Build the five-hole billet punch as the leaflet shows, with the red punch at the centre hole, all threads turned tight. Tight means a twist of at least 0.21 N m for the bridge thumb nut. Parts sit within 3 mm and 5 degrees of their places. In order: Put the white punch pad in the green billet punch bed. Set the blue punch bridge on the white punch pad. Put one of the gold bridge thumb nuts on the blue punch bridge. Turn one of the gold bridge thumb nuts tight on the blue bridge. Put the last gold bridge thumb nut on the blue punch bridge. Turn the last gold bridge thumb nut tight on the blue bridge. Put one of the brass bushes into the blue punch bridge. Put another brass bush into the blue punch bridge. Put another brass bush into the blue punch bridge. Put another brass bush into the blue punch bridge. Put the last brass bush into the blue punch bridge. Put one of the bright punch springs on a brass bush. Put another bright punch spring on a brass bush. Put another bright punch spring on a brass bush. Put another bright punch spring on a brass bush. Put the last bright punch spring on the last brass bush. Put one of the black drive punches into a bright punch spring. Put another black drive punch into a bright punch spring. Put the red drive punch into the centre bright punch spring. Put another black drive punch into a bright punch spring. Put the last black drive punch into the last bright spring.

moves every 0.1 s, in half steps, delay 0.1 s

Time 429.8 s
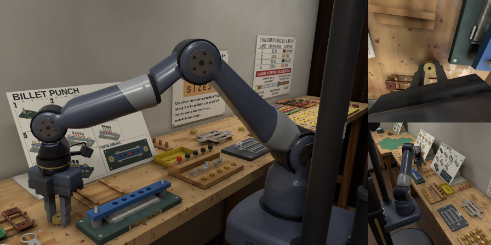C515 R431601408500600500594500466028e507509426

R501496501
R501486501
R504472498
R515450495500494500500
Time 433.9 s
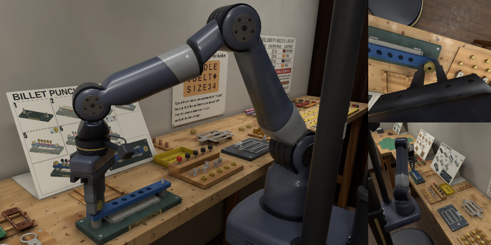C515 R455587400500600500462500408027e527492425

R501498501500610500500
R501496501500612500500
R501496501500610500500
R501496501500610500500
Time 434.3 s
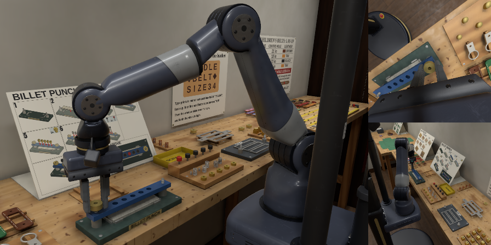C515 R455588400500600500406500466027e527492425

R501496501500612500500
R501496501500610500500
R501496501500610500500
R501496501500606500500
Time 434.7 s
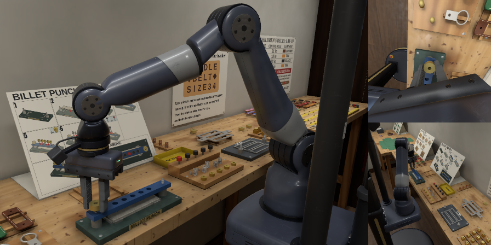C515 R455588400500600500412500548027e527492425

R501496501500588500500
R501496501500564500500
R501496501500536500500
hold
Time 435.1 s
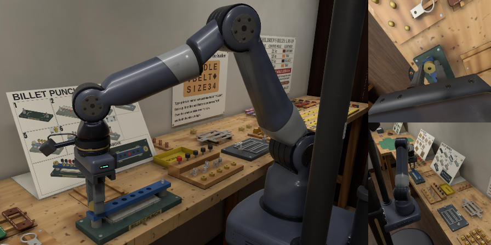C515 R455588400500600500445500584027e527492425

hold
R501496501500500500510
R501496501500500500508
hold
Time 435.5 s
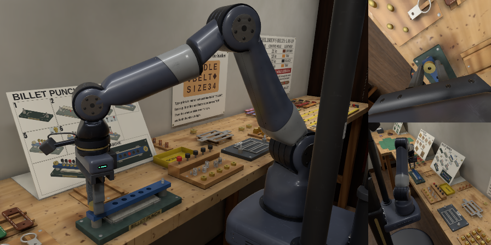C515 R455587400500600500446500584035e527492425

hold
R501500501500496500500
R501500501500472500500
R501500501500442500500
R503498500500416500500
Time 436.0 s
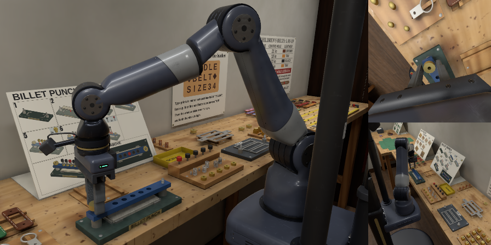C515 R455587400500600500434500575035e526492425

R503498500500398500500
R501498501500390500500
R501500501500390500500
R501500501499390501500
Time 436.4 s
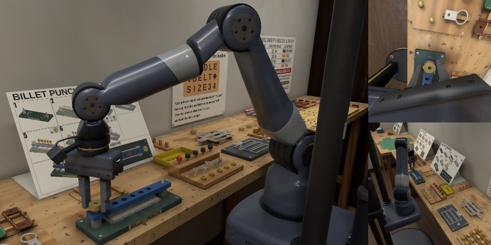C515 R455587400500600500400500508035e527492425

R501498501500390500500
R503498503500390500500
R503500500500388500500
R501498501500390500500
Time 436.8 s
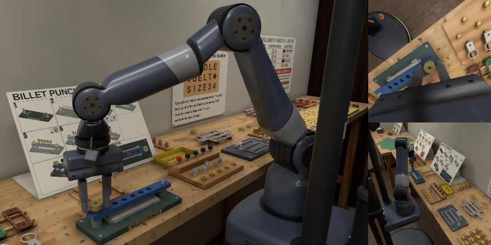C515 R455587400500600500426500432035e527491425

R501498501500390500500
R501498501500388500500
R501498501500388500500
R501498501500392500500
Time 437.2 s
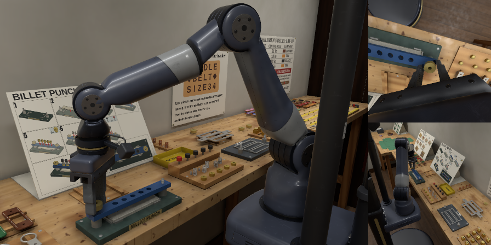C515 R455587400500600500501500400035e527492425

R501500501500390500500
R503500500501390501500
R503498500501388501500
R501498501500390500500
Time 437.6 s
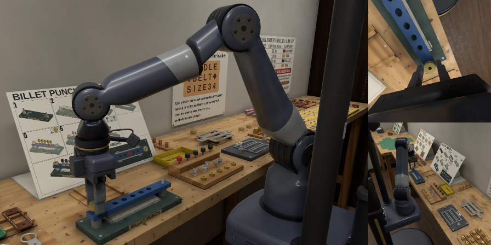C515 R455587400500600500574500433035e527492425

R501498501500390500500
R501498501500390500500
R501498501500388500500
R501500501500390500500
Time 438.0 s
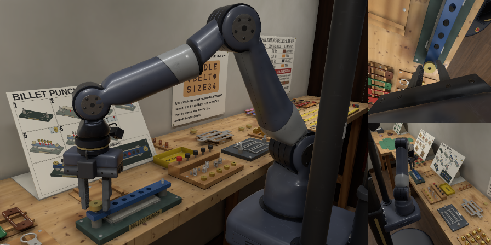C515 R455587400500600500599500510035e527492425

R501500501500394500500
R501498501500408500500
R501498501499428501500
R501498501499460501500
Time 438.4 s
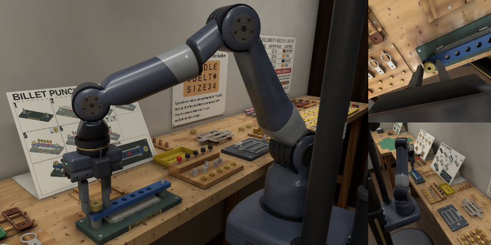C515 R455587400501600500566499575035e527492425

R501498501500486500500
hold
R503500500500500500465
hold
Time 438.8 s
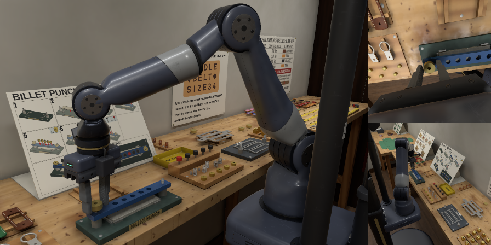C515 R455587400500600500557500582034e527492425

hold
hold
R501498501500504500500
R501498501500528500500
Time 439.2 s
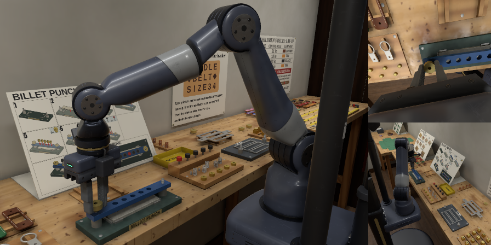C515 R455587400500600500557500582027e527492425

R501498501500558500500
R501498501500584500500
R501498501500602500500
R501498501500610500500
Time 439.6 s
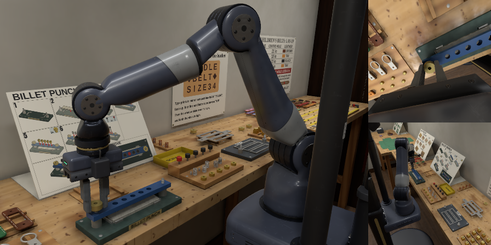C515 R455587400500600500589500545026e527492425

R501498501500610500500
R501498501500612500500
R501498501500610500500
R501498501500612500500
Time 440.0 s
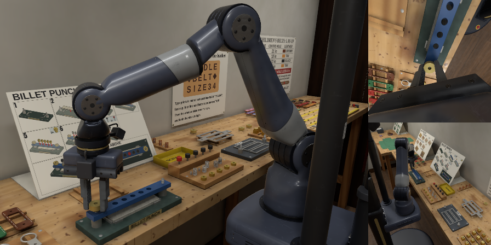C515 R455587400500600500593500465026e527492425

R501498501500610500500
R501498501500610500500
R501498501500612500500
R501498501499610501500
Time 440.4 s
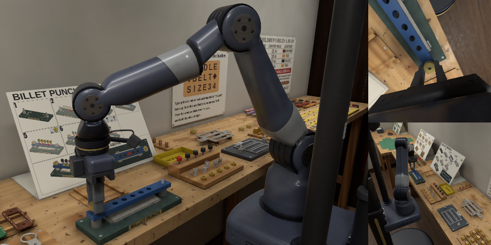C515 R455587400500600500537500407026e527492425

R501498501499610501500
R501498501499612499500
R501498501499610499500
R501498501499608501500
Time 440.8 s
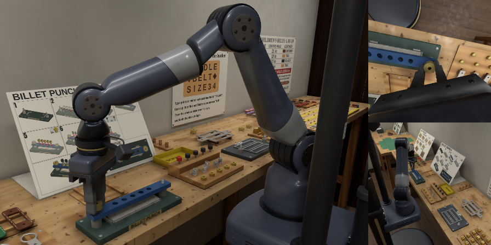C515 R455588400500600500455500411026e527492425

R501498501499610501500
R501496501500612500500
R501496501500610500500
R501496501499612501500
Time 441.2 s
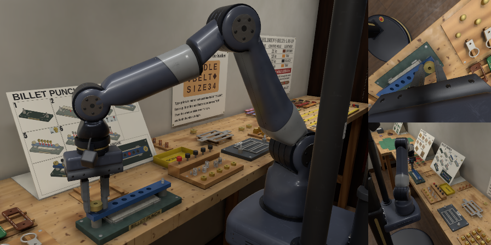C515 R455588400500600500404500473026e527492425

R501496501499610501500
R503496503500608500500
R503496503500608500500
R503496503500594500500
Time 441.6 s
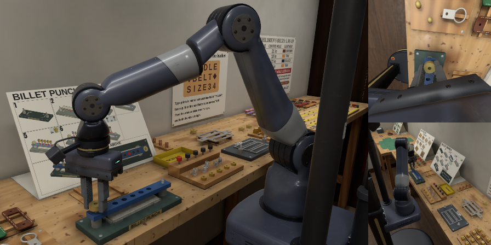C515 R455588400500600500415500553026e527492425

R503496503500572500500
R503496503500540500500
R503496503500514500500
hold
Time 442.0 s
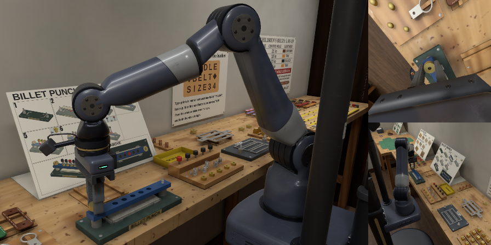C515 R455588400500600500446500584026e527492425

hold
R503496503500500500510
R503496503500500500509
hold
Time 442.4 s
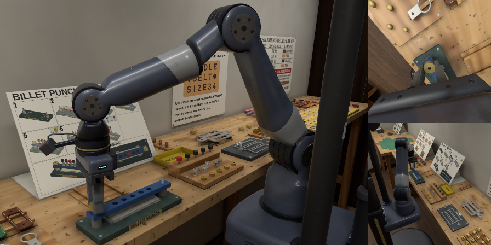C515 R455587400500600500447500585030e527492425

hold
R500500500500484500500
R500500500500458500500
R503500500500430500500
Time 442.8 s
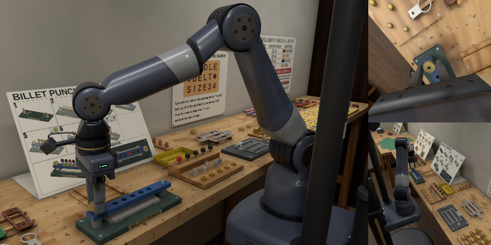C515 R455587400500600500439500579035e526492425

R503498500500406500500
R501498501499396501500
R501498501499390501500
R501498501500390500500
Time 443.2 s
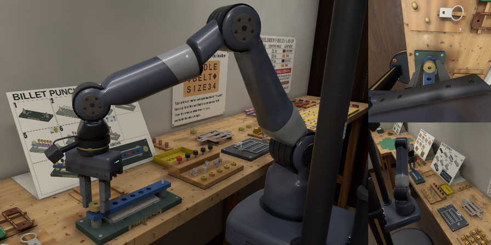C515 R455587400500600500402500521035e527491425

R501498501500388500500
R501500501500388500500
R501500501501390501500
R503498500501390501500
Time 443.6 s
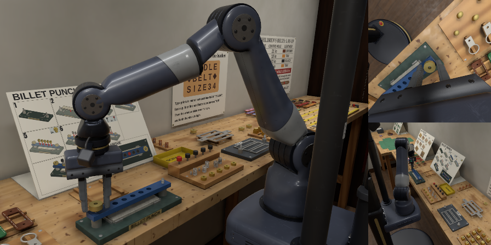C515 R455587400500600500419500441035e527492425

R503498500500390500500
R501498501500390500500
R501500501500390500500
R501498501500390500500
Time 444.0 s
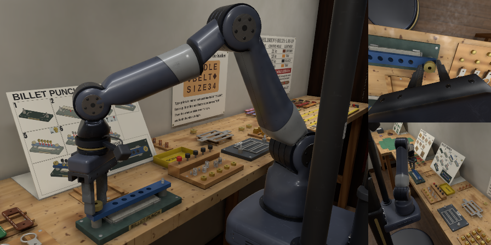C515 R455587400500600500489500401035e527491425

R501498501500388500500
R501498501500390500500
R501500501500392500500
R501500501501390501500
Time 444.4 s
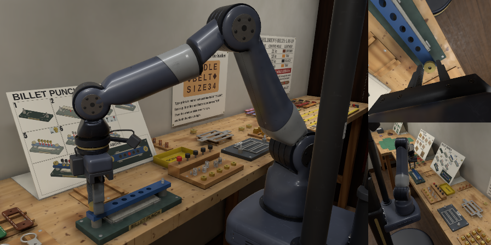C515 R455587400500600500567499425035e526492425

R501498501501390501500
R503498500500390500500
R501498501500390500500
R501498501500390500500
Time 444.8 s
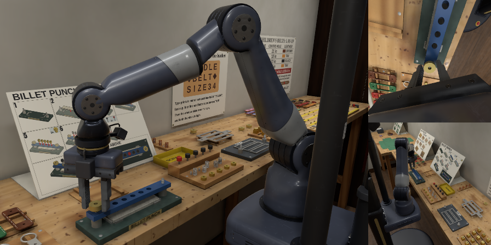C515 R455587400501600500600499499035e527492425

R501498501500390500500
R501500501500390500500
R501498501499388501500
R501498501499400501500
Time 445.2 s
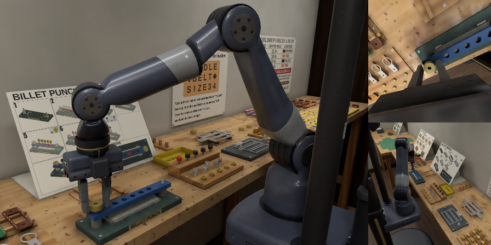C515 R455587400501600500568499574035e527492425

R501498501500418500500
R503500500501446501500
R503500500500476500500
R501498501
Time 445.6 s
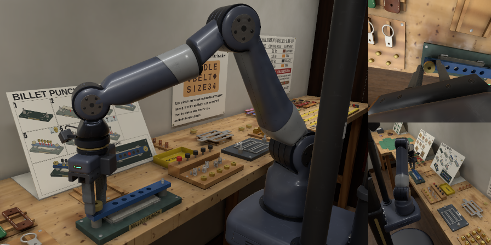C515 R455587400500600500522500598035e527492425

hold
R501498501499500501465
hold
hold
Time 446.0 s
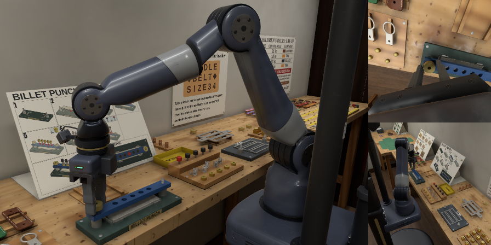C515 R455587400500600500521500598031e527492425

hold
hold
hold
R501498501503516500500
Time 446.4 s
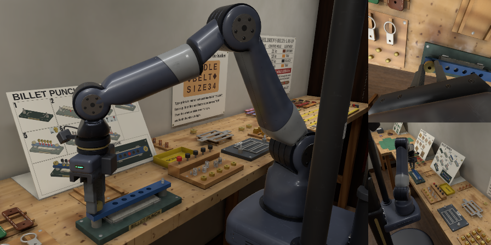C515 R455587400500600499521501598026e527491425

R501498501501542499500
R501498501500570500500
R501498501500594500500
R501498501500606500500
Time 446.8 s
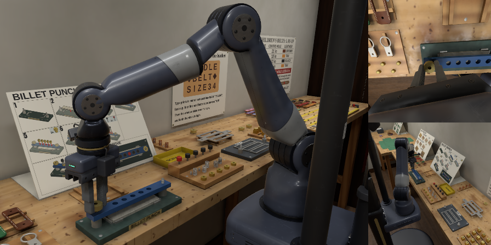C515 R455587400500600500564500576026e527492425

R501498501500610500500
R501498501500610500500
R501498501500610500500
R501498501499610499500
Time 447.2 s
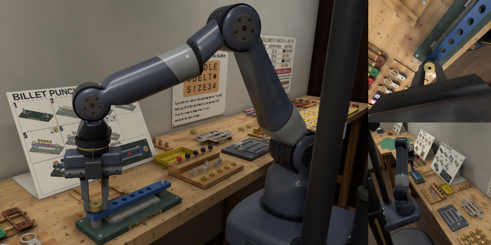C515 R455587400500600500600500505026e527492425

R501498501499612499500
R501498501500612500500
R501498501500610500500
R501498501499612499500
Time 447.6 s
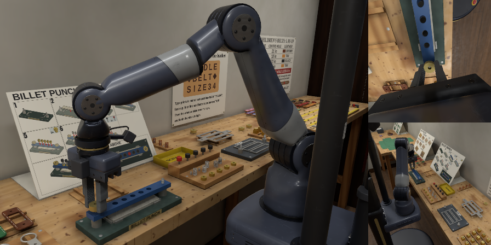C515 R455587400500600500570500429026e527492425

R501498501499610499500
R501498501500608500500
R501498501499608501500
R501498501499612501500
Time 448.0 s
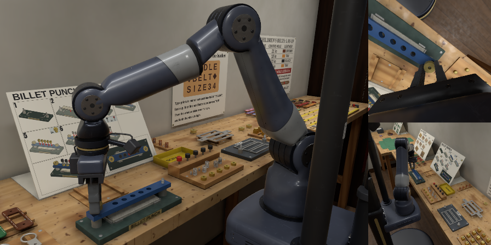C515 R455587400500600500495500400026e527492425

R501498501499612499500
R501498501497610500500
R501498501499610501500
R501498501500610500500
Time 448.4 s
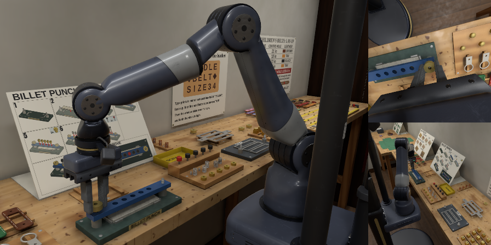C515 R455587400500600500422500437026e527492425

R501498501500610500500
R501498501499610501500
R501498501500608500500
R501498501500610500500
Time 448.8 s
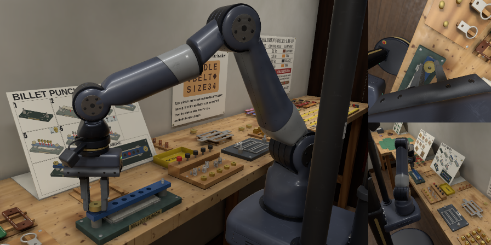C515 R455588400500600500401500516026e526492425

R501498501499610501500
R501498501500600500500
R501496501500582500500
R501496501500556500500
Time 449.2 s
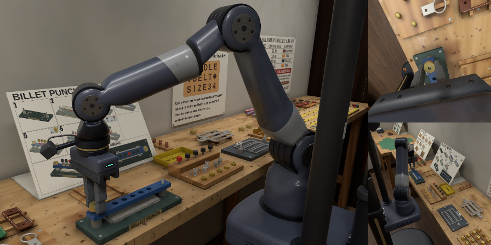C515 R455588400500600500437500578026e527492425

R501496501500524500500
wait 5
R501494501
hold
hold
R501494501500500500510
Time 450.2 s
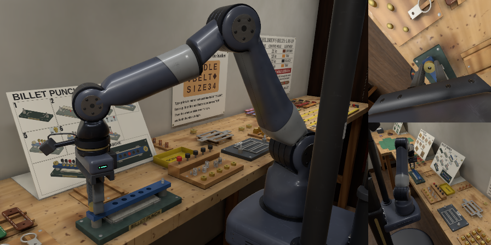C515 R455588400500600500446500584026e527492425

R501494501500500500509
hold
hold
R501500501500486500500
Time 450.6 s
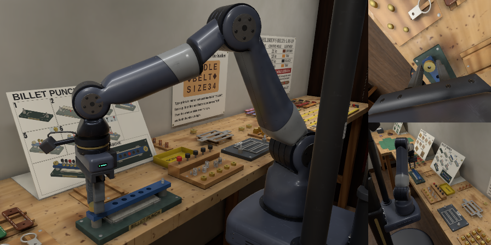C515 R455587400500600500446500584035e527492425

R501500501500460500500
R501500501500430500500
R503500500500408500500
R503498500500394500500
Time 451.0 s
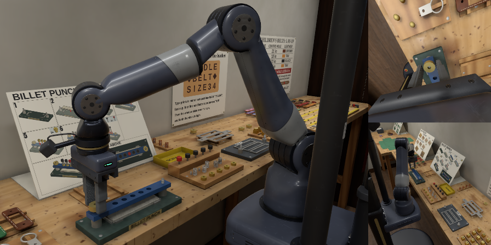C515 R455587400500600500418500558035e527492425

R501498501499390501500
R501498501499388501500
R503498503500390500500
R501498501500390500500
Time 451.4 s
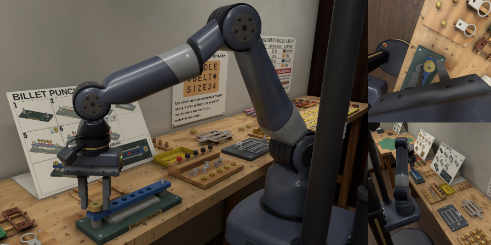C515 R455587400500600500402500479035e527491425

R501500501500390500500
R501500501501390501500
R501498501501392501500
R503498500500388500500
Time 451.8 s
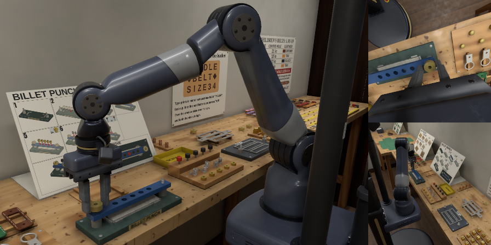C515 R455587400500600500449500414035e527491425

R503498500500388500500
R501500501500388500500
R501498501500388500500
R501498501500392500500
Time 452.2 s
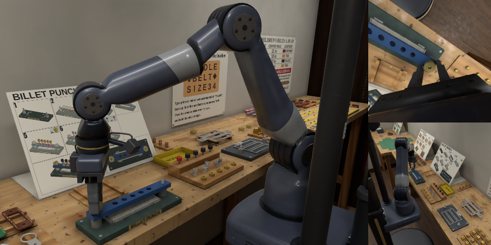C515 R455587400500600500531500405035e527491425

R501498501500390500500
R501500501501390501500
R501500501501390501500
R503498500500390500500
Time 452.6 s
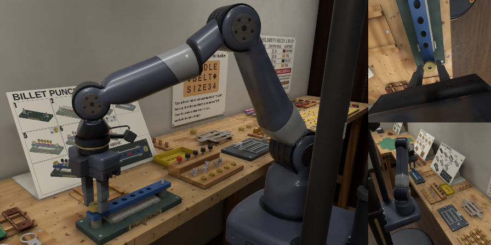C515 R455587400500600500591500459035e527492425

R501498501500390500500
R501498501500390500500
R501498501500388500500
R501498501500390500500
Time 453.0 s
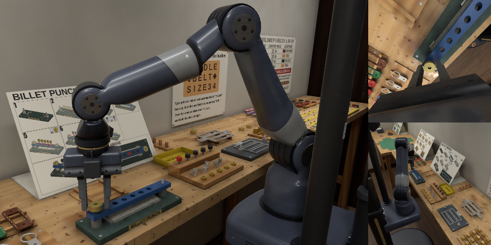C515 R455587400501600500592499539035e527492425

R501500501499388501500
R501500501499400501500
R501498501501420501500
R501498501501444501500
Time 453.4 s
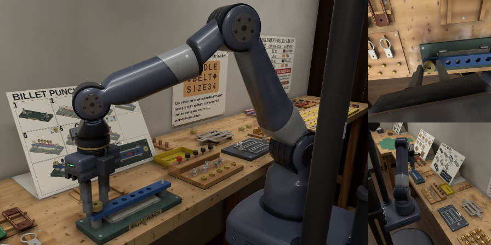C515 R455587400500600500538500593035e527492425

R503498500500476500500
hold
hold
R501498501500500500465
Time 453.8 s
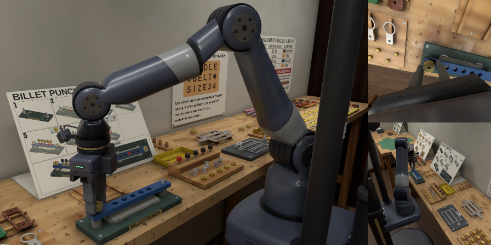C515 R455587400500600500521500598035e527492425

hold
hold
hold
hold
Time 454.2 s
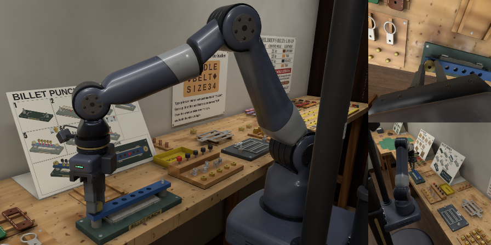C515 R455587400500600500521500598026e527492425

hold
R501500501500516500500
R501500501500542500500
R501500501500570500500
R501500501500592500500
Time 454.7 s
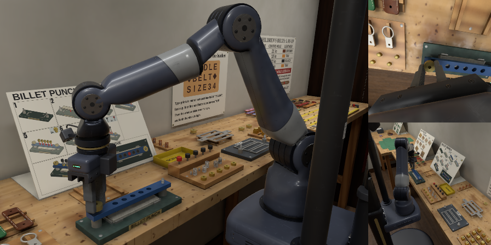C515 R455587400500600500542500591026e527492425

R501500501500604500500
R501500501500608500500
R501500501500612500500
R503500503500612500500
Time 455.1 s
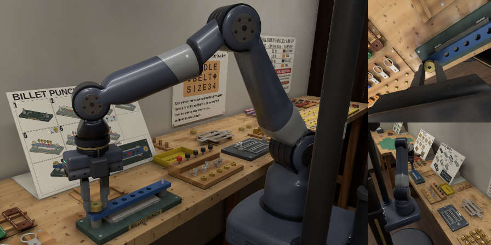C515 R455587400500600500594500534026e527492425

R503500503500610500500
R503498503500610500500
R503498503500610500500
R503498503500608500500
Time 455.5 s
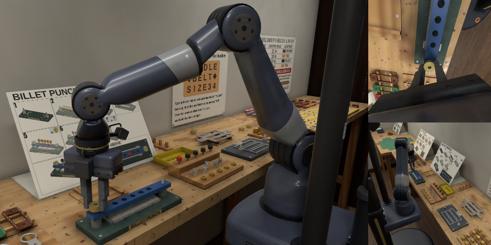C515 R455587400500600500589500454026e527492425

R503498503500610500500
R503498503499610501500
R503498503499612501500
R503498503500610500500
